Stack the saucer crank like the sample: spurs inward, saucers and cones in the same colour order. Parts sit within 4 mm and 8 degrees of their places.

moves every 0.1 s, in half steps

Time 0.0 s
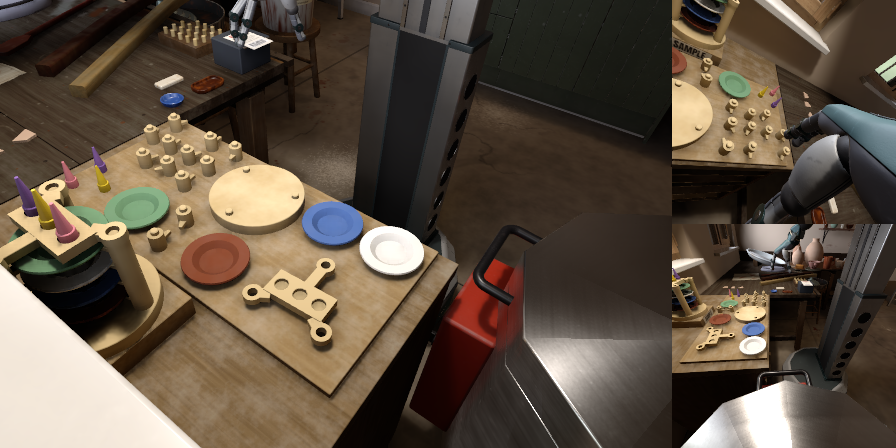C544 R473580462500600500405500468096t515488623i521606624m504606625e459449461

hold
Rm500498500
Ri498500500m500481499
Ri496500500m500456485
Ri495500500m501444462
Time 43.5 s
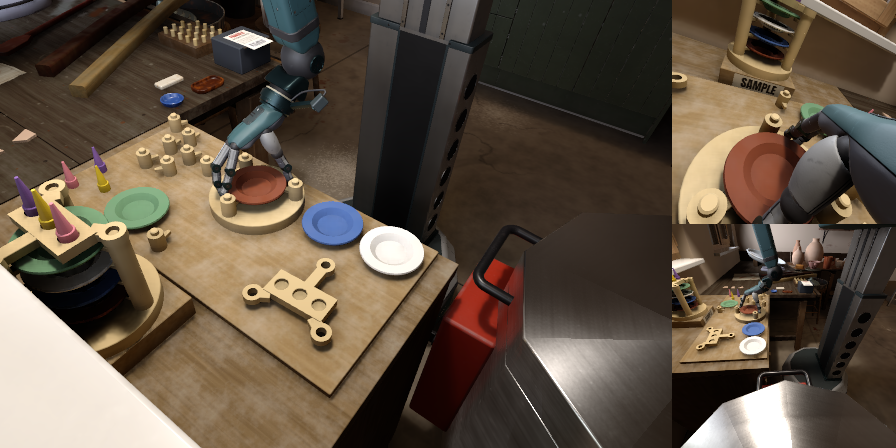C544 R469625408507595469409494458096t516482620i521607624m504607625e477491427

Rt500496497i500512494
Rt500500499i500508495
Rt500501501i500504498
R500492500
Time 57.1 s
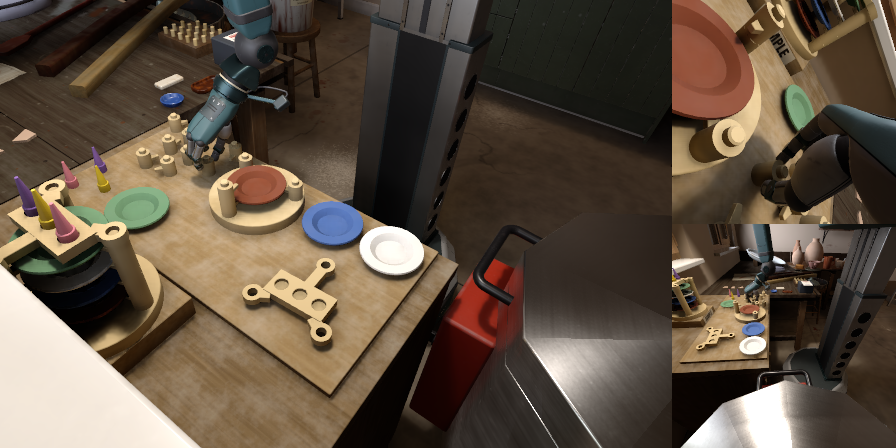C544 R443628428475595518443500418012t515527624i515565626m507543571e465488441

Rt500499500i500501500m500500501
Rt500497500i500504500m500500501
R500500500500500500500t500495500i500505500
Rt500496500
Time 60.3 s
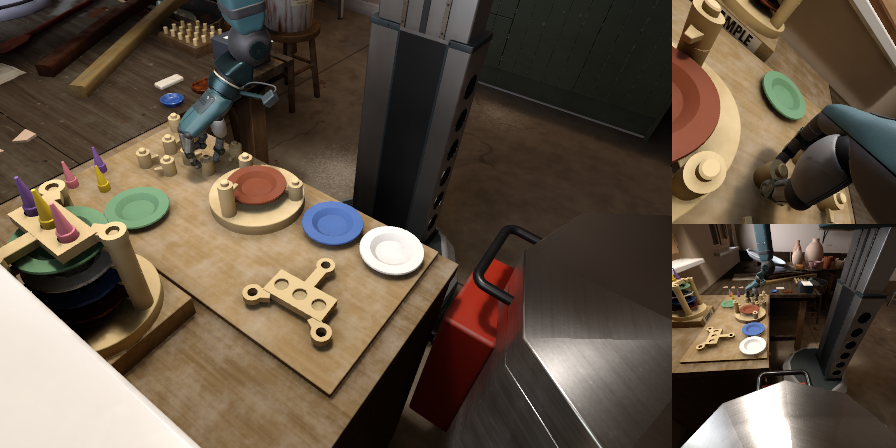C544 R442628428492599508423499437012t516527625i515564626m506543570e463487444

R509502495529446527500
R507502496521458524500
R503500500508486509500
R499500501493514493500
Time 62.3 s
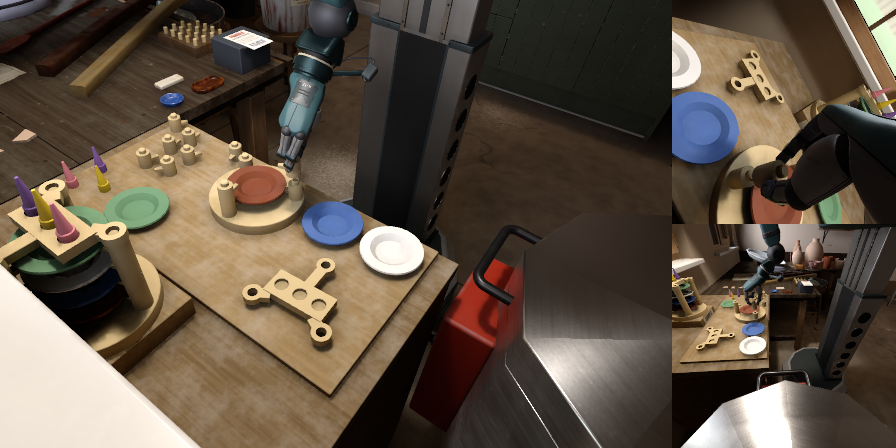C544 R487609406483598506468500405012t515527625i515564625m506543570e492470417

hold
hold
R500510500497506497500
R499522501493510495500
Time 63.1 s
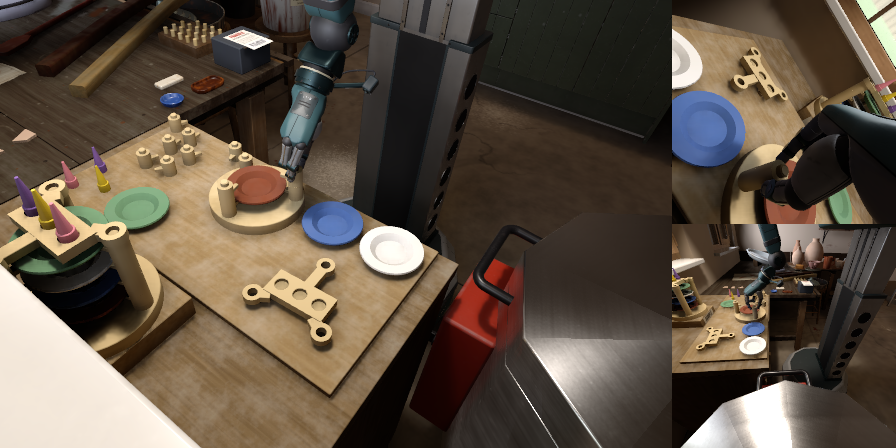C544 R487614406485599503464498407012t515527625i515564625m506543570e492476416

hold
Rt500502500i500498500
Rt499500500i500499500
Rt500498500i500502500
Rt500496500i500504500
Rt500495500i500505500
Rt500497500i500505500
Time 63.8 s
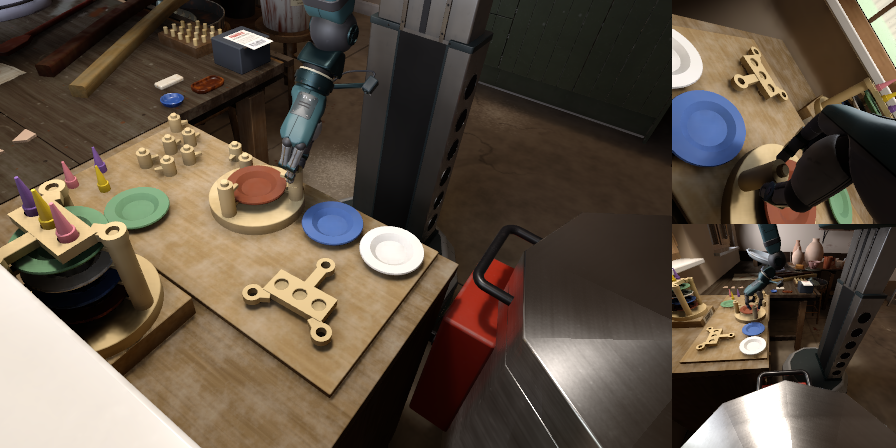C544 R487615406485599503464498407017t515523625i515568626m506543570e492476416

Rt500499500m500500502
hold
Rt501501500m500500502
Rm500500502
R494488502500504497500t501500500m500500502
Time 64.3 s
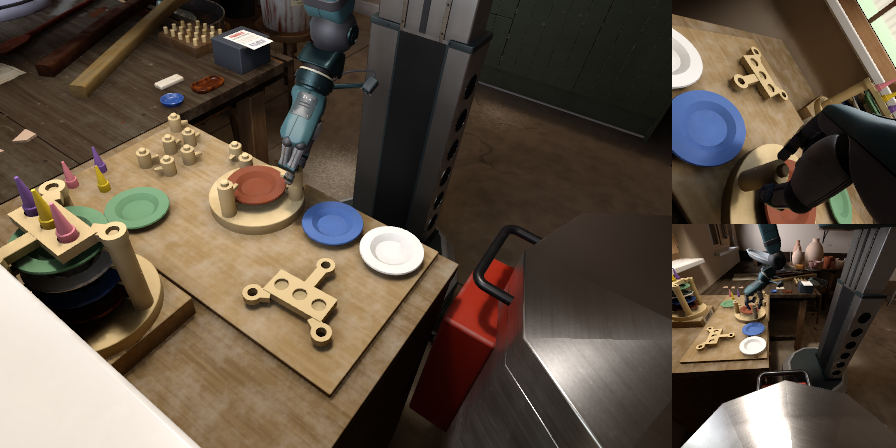C544 R487614406485599503464498407020t515523625i515571626m506543572e492476416

R485470508498512494500
R469466517495526488500
R452482527491542484500
R438498533488552481500
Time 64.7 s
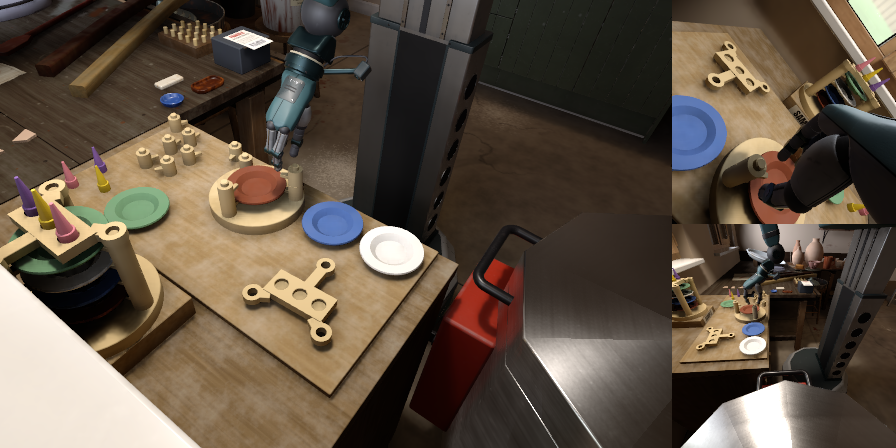C544 R482609409493600502448498415020t515523625i515571626m506543574e487470421

R437506537486556481500
R437506540484556482500
R437506540481556485500
R434508543480556486500
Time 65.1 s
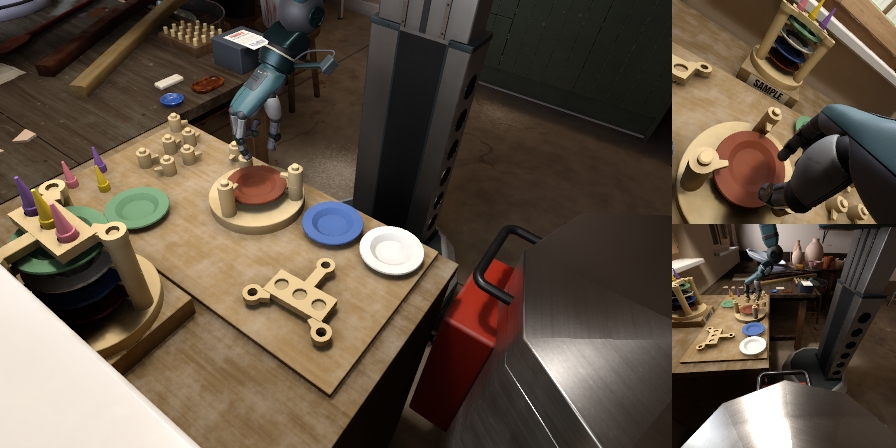C544 R469610416506599489418499443020t515523625i515571626m506543574e476472430

R434508543477554489500
R433508545475554490500
R432510547472554493500
R430510548472554495500
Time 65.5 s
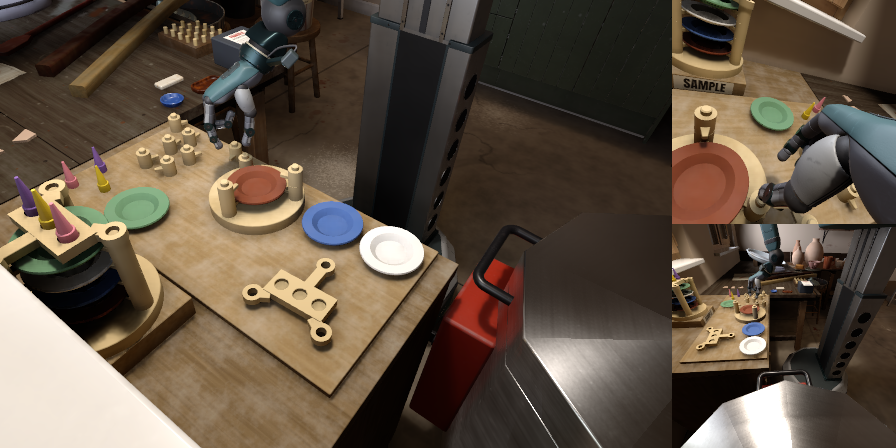C544 R455612424506595469402499480020t515523625i515571626m506543574e467477440

R427510551469552498500
R424512553469552501500
R423514555466550504500
R430514551468544507500
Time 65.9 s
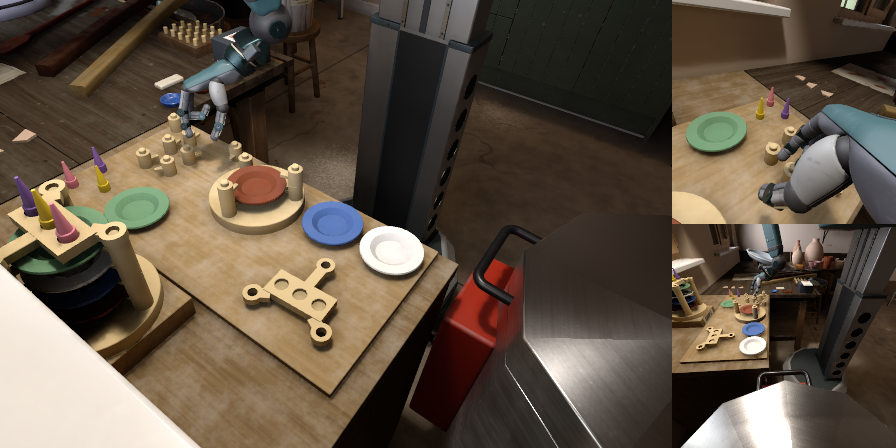C544 R441614432493586450401500513020t515523625i515571626m506543574e459485452

R442516543474534507500
R461514532484522506500
hold
R496500504499502501500
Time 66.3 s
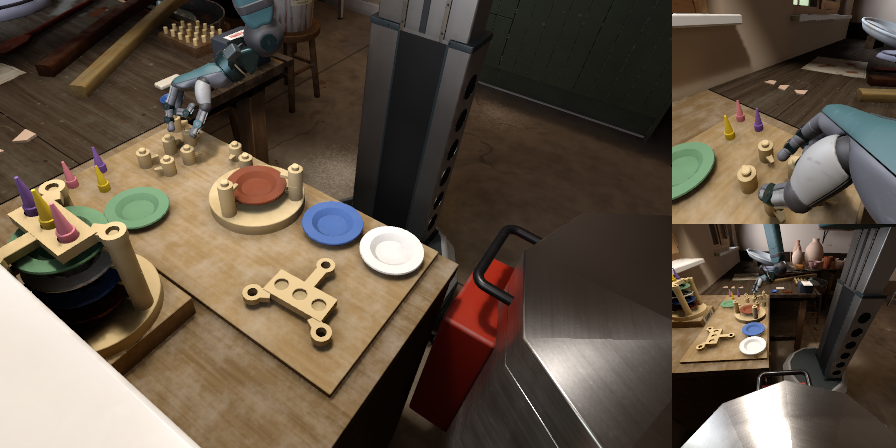C544 R430616439478577440406500534020t515523625i515571626m506543574e456491458

hold
hold
R491510487500498500500
R481520469500494500500
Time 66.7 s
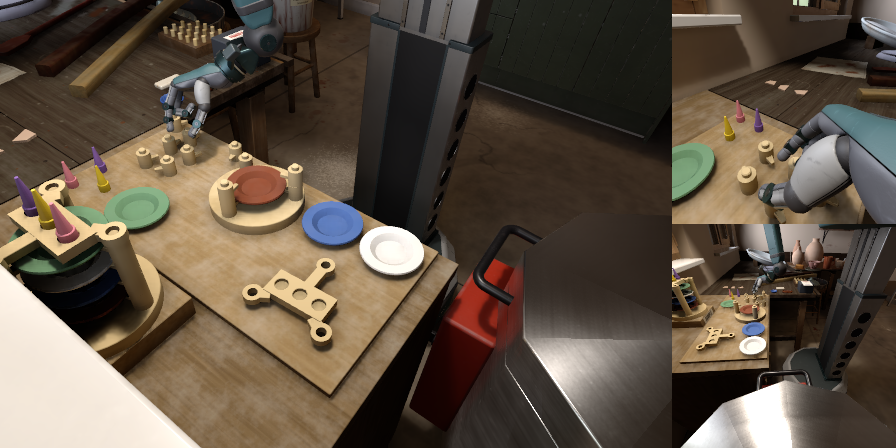C544 R429617438478576439406500534020t515523625i515571626m506543574e456492458

R470534454501492499500
R466542450500492500500
R477542465500494500500
R491534484
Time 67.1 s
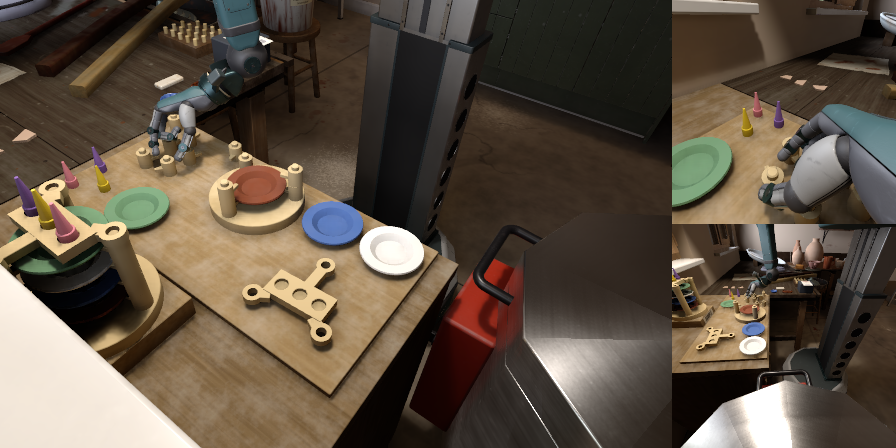C544 R424625429481577438404500529020t515523625i515571626m506543574e459499454

R496518496
R500506500
hold
Rt500506500i500494500
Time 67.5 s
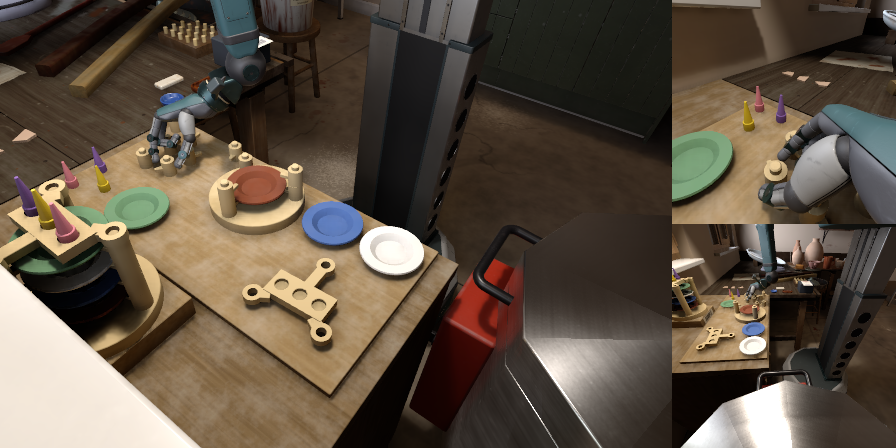C544 R424628428481577438404500529020t515523625i515571626m506543574e459501454

R500500500
Rt500506500i500494500
Rt499506500i500493500
Rt500502499i500497499
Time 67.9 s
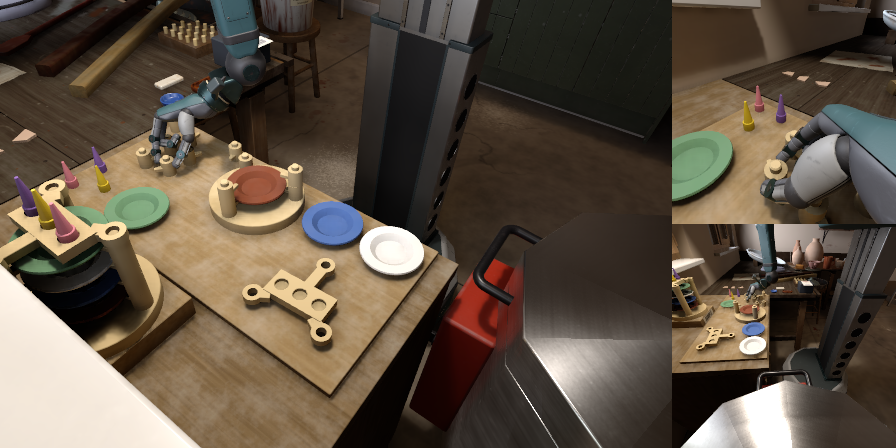C544 R424628428481577438404500529012t515528625i515566626m506543574e459501454

Rt500503499i500496499m500500499
Rm500500498
Rm500500497
hold
hold
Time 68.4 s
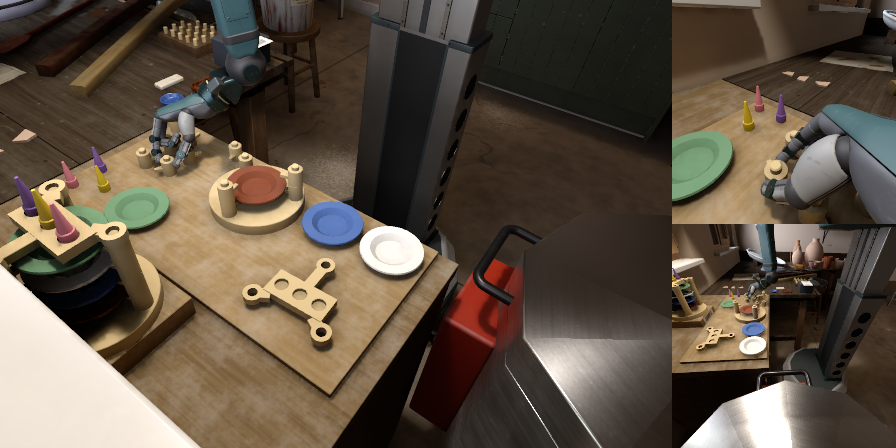C544 R424628428481577438404500529012t515528625i515565626m506543571e459501454

R497498497519488497500
R495498494536472492500
R495498491549460492500
R495496491551452495500
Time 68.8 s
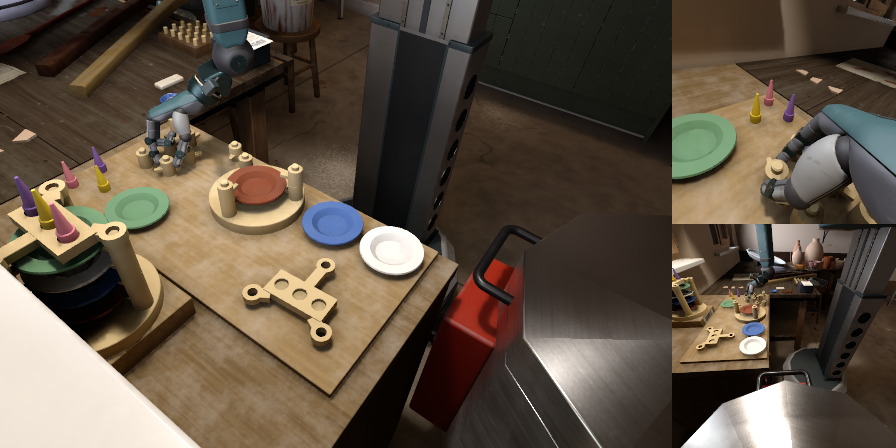C544 R423628428494589455401499512012t516528625i515565626m506543571e459495453

R498496491550446499500
R499498490548444503500
R501498492545440508500
R501498492543438513500
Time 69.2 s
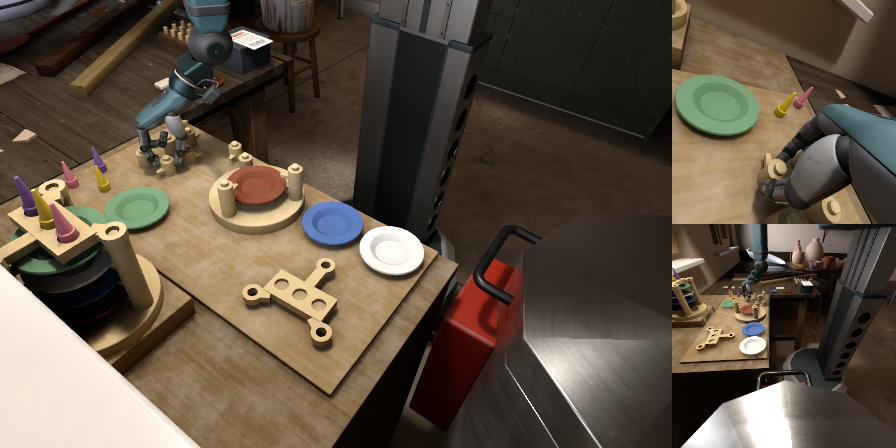C544 R423628427503599488404499471012t516528625i515565626m506543571e459489451

R503500492540438518500
R505500490535440522500
R507502493534440526500
R509502495533440532500
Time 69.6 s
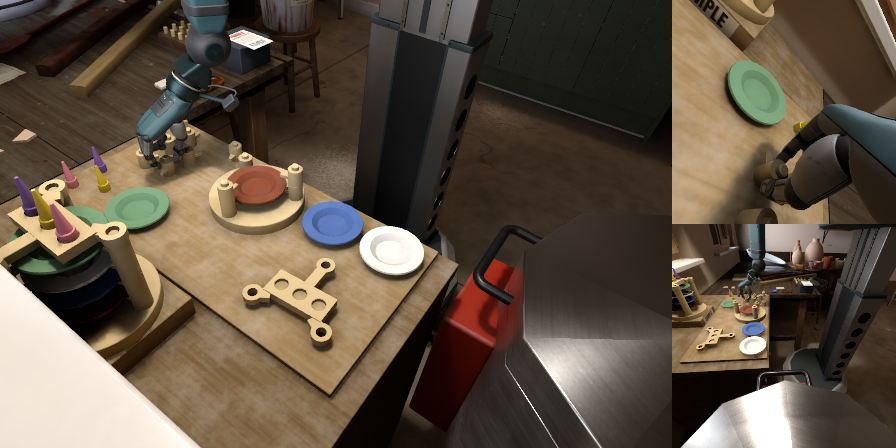C544 R423628427486598514426499432012t516528625i515565626m506543571e461488448

R510504496530442537500
R511504498529446541500
R510506499526454541500
R507504499518468535500
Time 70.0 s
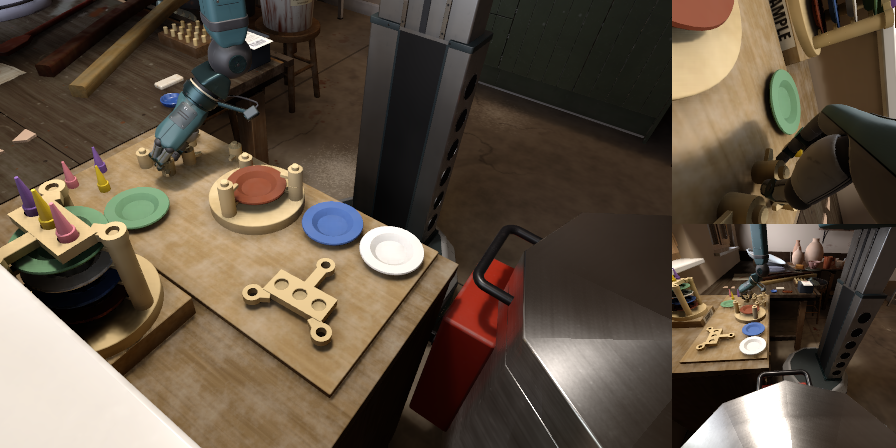C544 R424628427452585522458500409012t516528625i515565626m506543571e463493445

R501502501502496506500
R496494501490520477500
R497474500490520477500
R509450498
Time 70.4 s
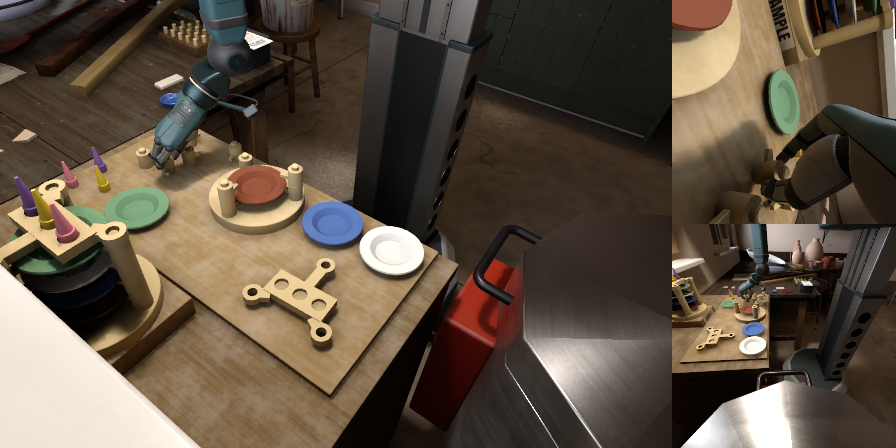C544 R424626427457587522454500411012t515528625i515565626m506543571e462490445

R537436497499496499500
R565432496500492500500
R591446494500488500500
R605466492500484500500
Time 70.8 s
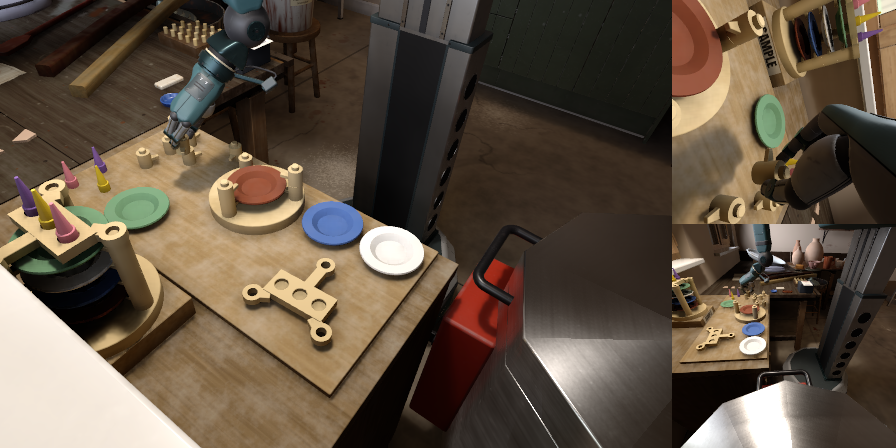C544 R437613426456588520459500409012t515528625i515565626m506543571e466477441

R612478491500482500500
R611482493500480500500
R590490493500482500500
R563500495501488499500
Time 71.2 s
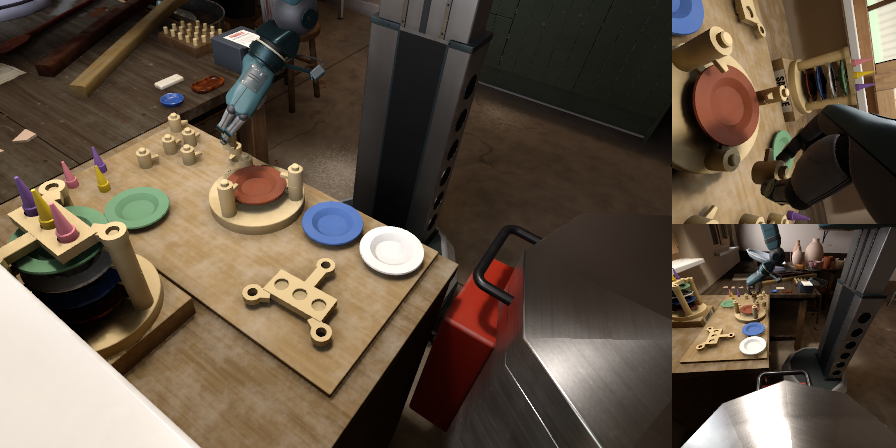C544 R458609424454588514471500404012t515528625i515565626m506543571e473475433

R534504496501494499500
R511502498
R501500499500500500500
hold
R500502500
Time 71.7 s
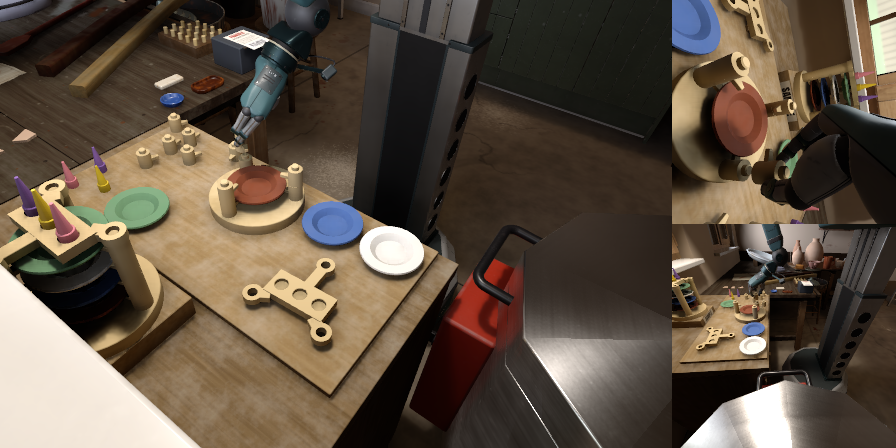C544 R463609424454588512474500403012t515528625i515565626m506543571e474476431

R501512499502502493500
R503520497505506488500
R503522497502504490500
R503520500
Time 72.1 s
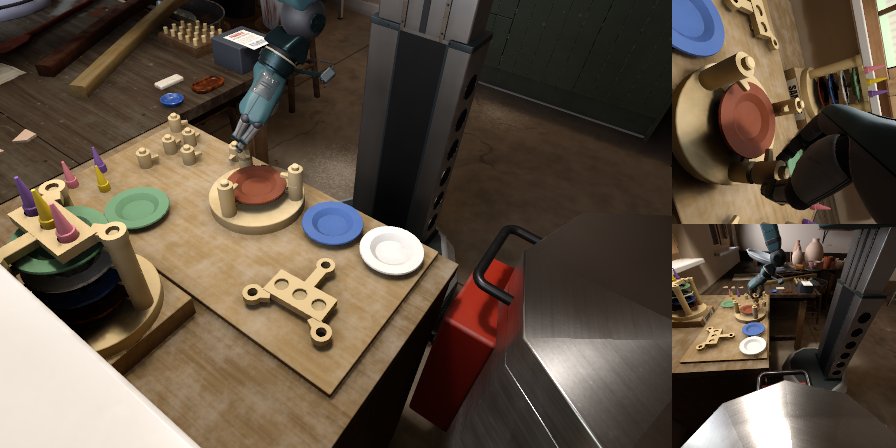C544 R463612423459590515472503404012t515528625i515565626m506543571e474477430

R500512500
hold
hold
Rt500502499i501498499m500500499
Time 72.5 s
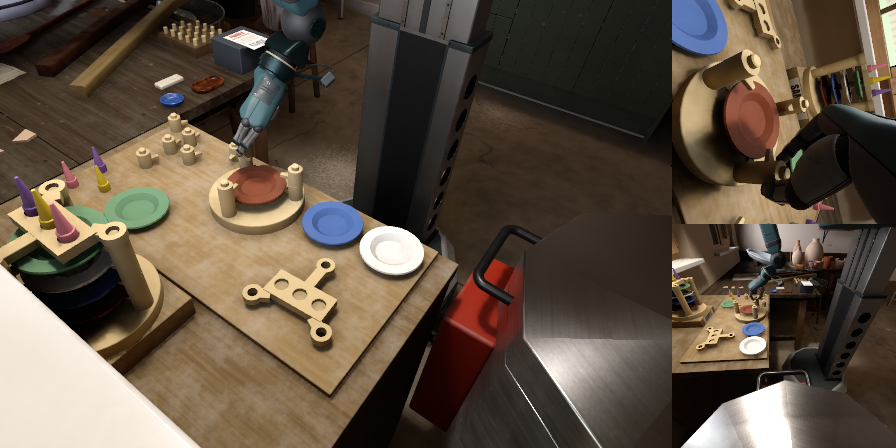C544 R463614423460590515472503404012t515528625i515565626m506543571e474478430

Rt500501500i500499500
Rt500499500i500501500m500500501
Rt500497500i499503500m500500501
Rt500495500i500505500
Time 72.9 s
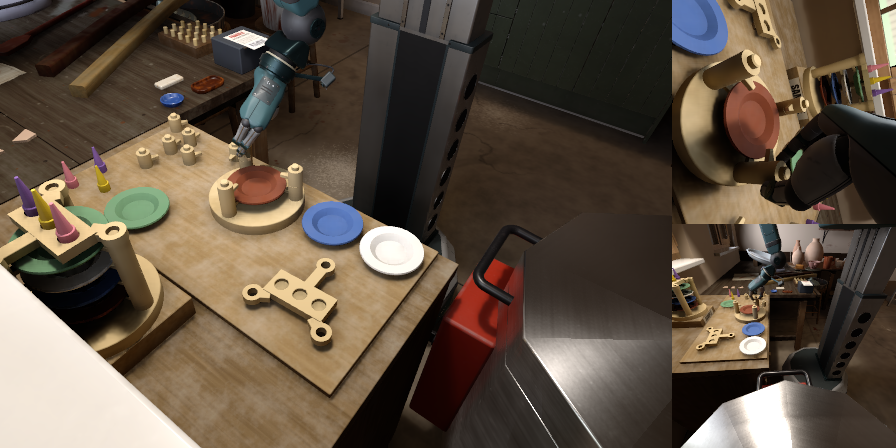C544 R463615423460590515472503404014t515526625i515566626m506543571e474478430

Ri500506500m500500501
Rt500498500i500503500m500500502
hold
R501496499i500501500m500500502
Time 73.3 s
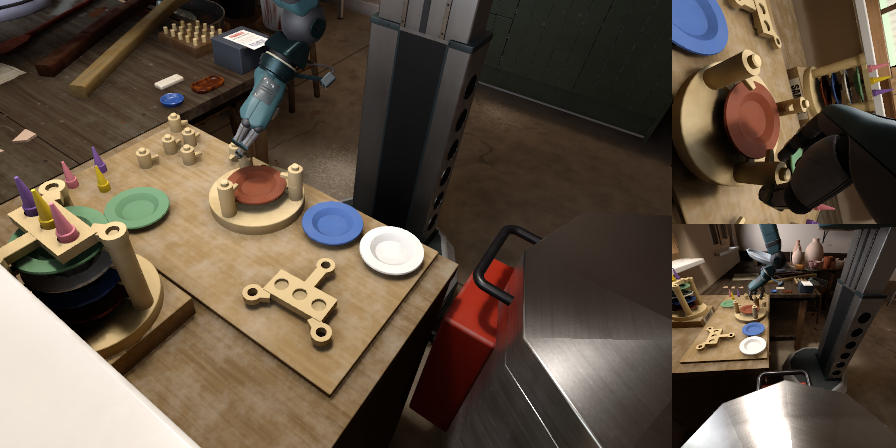C544 R463615423460590515472503404020t515522625i515571626m506543573e474479430

R510478494499502496500
R524458482495504488500
R552462456489510478500
R580478437482516468500i500499500
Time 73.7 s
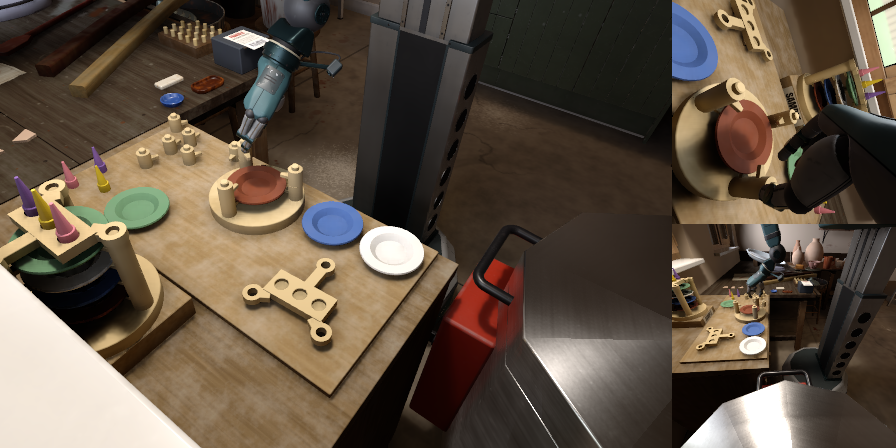C544 R469608419468594513468502405020t515522625i515572626m506543574e479471427

R595488427480522462500
R597494425477524462500
R595508427475524463500
R591524433475522466500
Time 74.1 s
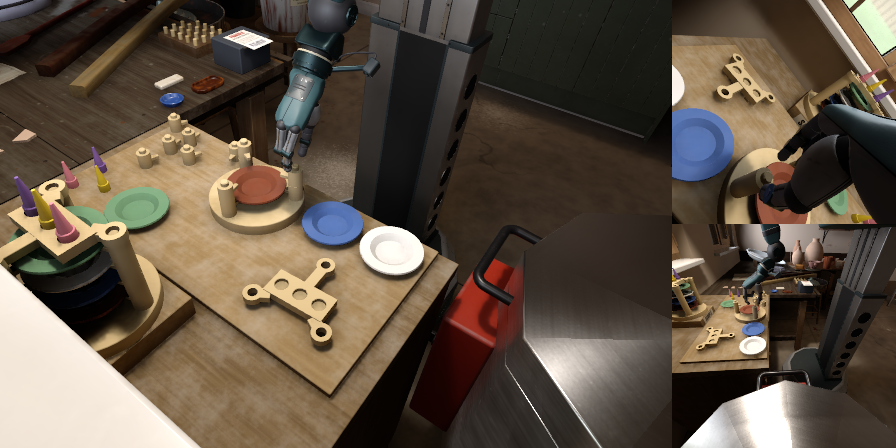C544 R490608403495600500453498412020t515523625i515571626m506543574e494469416

R565544453482514476500
R534554475489508488500
R513538491
R504514496
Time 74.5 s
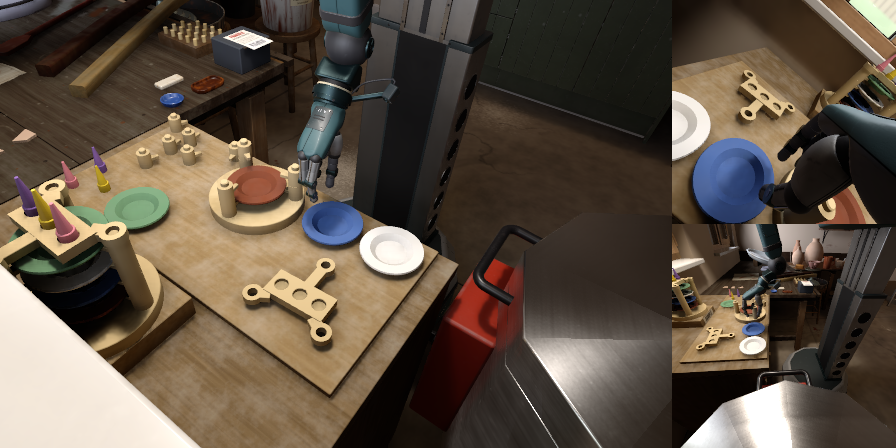C544 R499617397506599491446496416020t515523625i515571626m506543574e500480411

hold
hold
Ri500501500
Rt500493501i500510500m500501505
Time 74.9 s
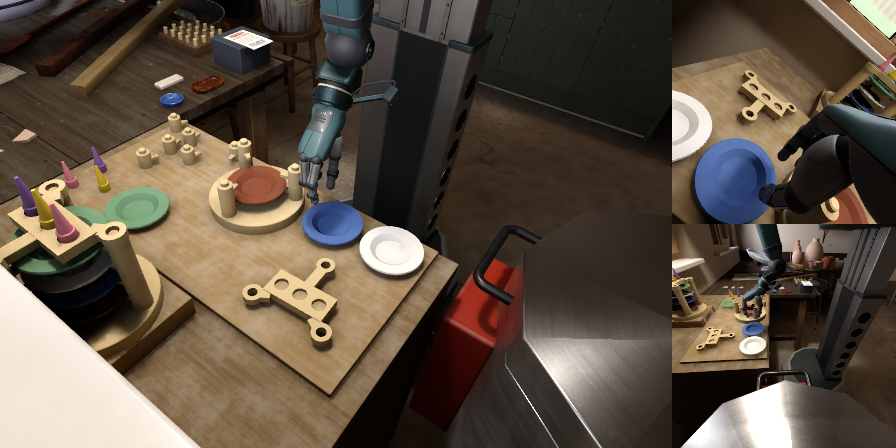C544 R499617396506599491446496416020t515522625i515572626m506543574e500480411

Rt499474500i500525497m498513524
Rt499458494i501542490m497546540
Rt500454486i506545484m498577531
Rt499465484m499576510
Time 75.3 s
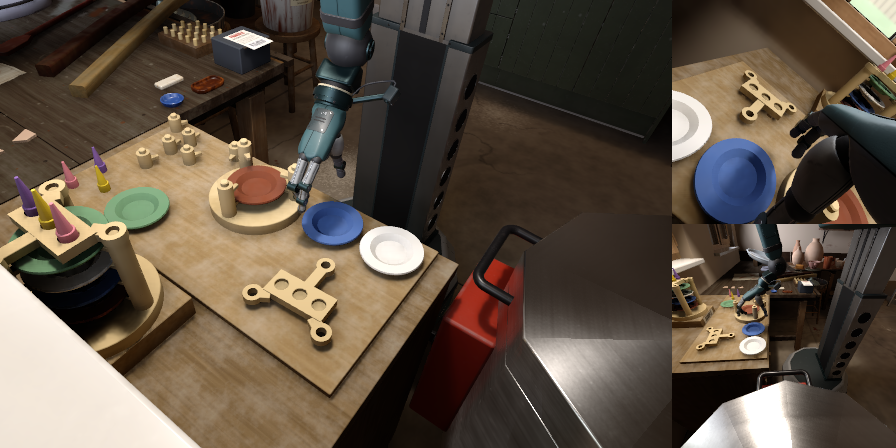C544 R499617396506599491446496416096t514479618i518617615m503597617e500480411

Rt500479485i505520488m501549494
Rt501490491i502509494m501520493
hold
R500502500t501502502i500495505m500495505
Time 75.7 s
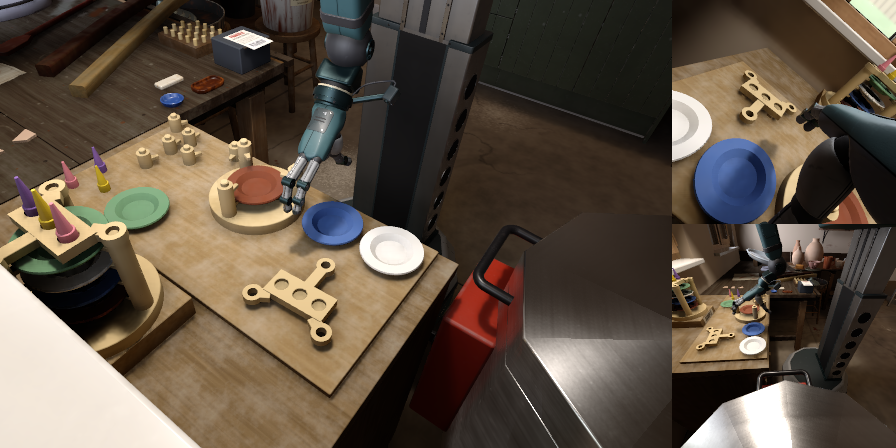C544 R499617396506599491446496416096t515464607i521630607m504630609e500480411

R507516493500498500500t500512510i500488510m500488510
R515532487500494500500i500488510m500487510
R521552481500492500500t500511507i500488508m500489508
R520564480500492500500t500506504i500494504
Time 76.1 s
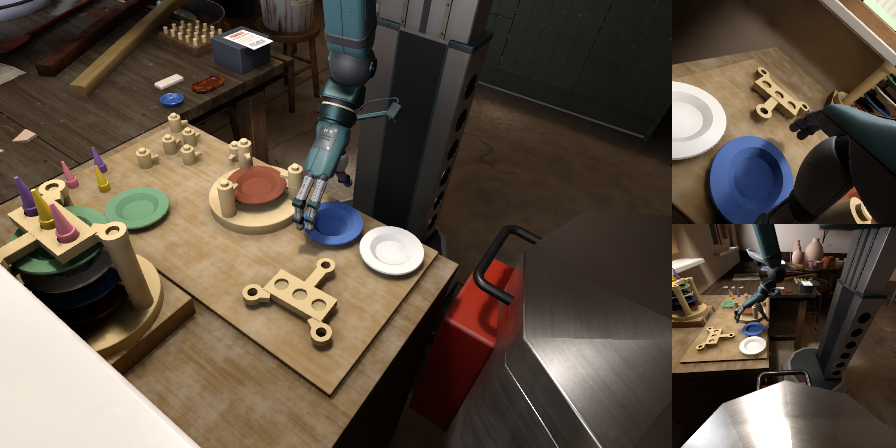C544 R502625393507599491450496414096t515476617i521616618m504616620e503486409

R512556487t500504502i500496502
R506540495t500501501i500499500m500499500
R501520499t500495497i500496502m500497501
Ri500500501m500499501
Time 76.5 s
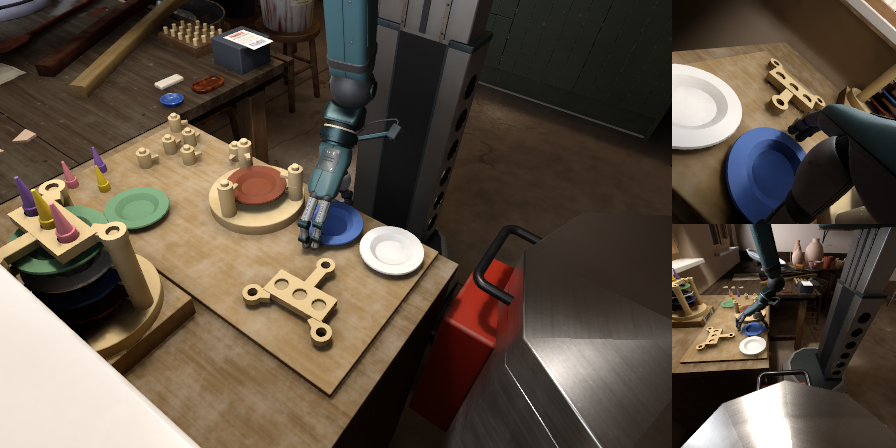C544 R504633392507599491451496413096t515477617i521612620m504613621e505495409

Rt500501500i500502499m500501500
Rt500505502i500500499m500499500
Rt500502501i500496503m500495503
Rt500504502i500496503
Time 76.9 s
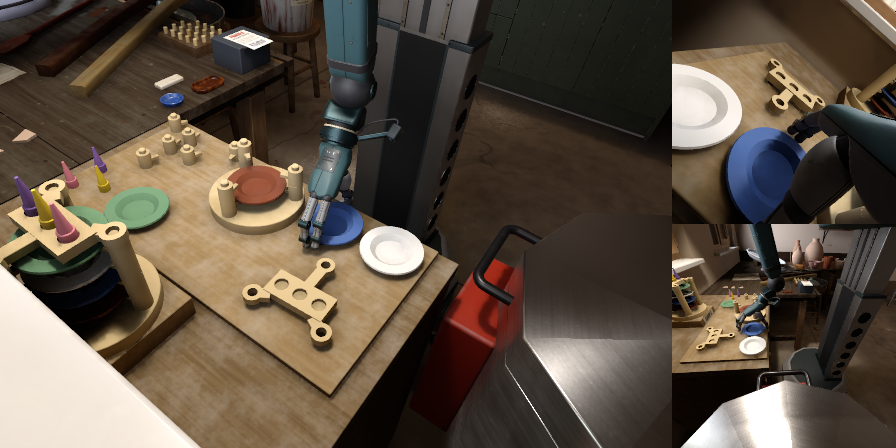C544 R504633392507599491451496413096t515479618i521613621m504611623e505495409

Rt500503502i500496503m500496503
Ri500490504m500495502
Rt500504502i500497501m500494501
Rt500505503
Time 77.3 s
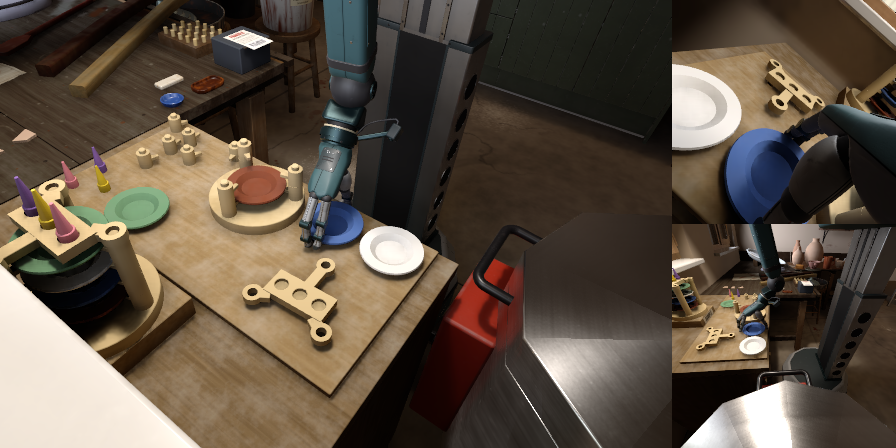C544 R503632392507599491451496413096t515482620i521606624m504606625e505495409

Rt501500500m500495500
Rm500494500
Rm500495500
Rt500502500m500494500
Rm500499501
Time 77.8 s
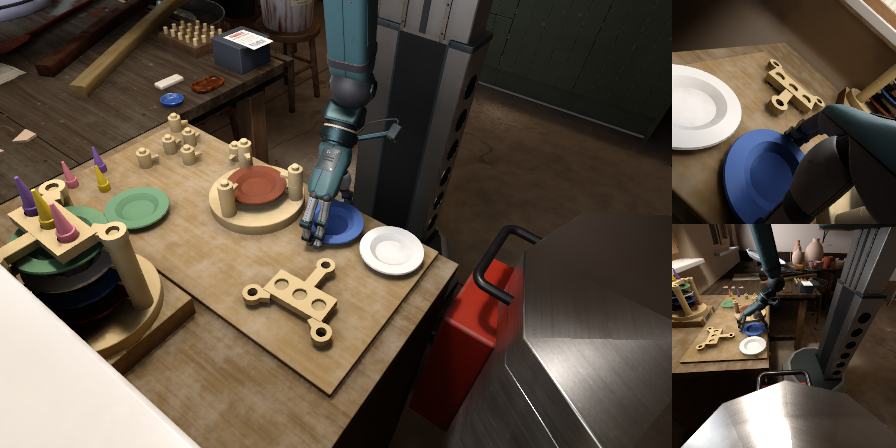C544 R504632392507599491451496413096t516480619i521605624m504601625e505495409

R501502501500500500500t500507502i500497501m500498500
Rt500511504i500494502m500497501
Rt500512504i500493502m500495500
Rt500510503
